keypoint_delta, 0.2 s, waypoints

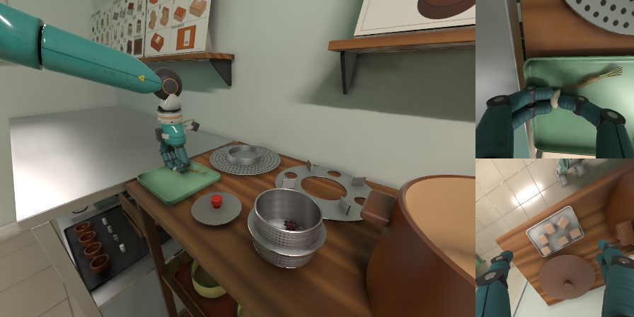R 467 69 -160, 0 100 0, -38 0 92, 126, tips 0 -75 146, 12 74 147, -12 74 147. L -177 263 487, -5 100 6, 70 8 -71, 6, tips 0 13 129, 12 -10 131, -12 -11 131. Base. Head 42 25. Camera 269, 0 42 91, 100 0 0

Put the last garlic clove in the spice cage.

R500500500i500500500m500500500 L500495500496499504504500496t500496498i500503499m500503499 B500500500
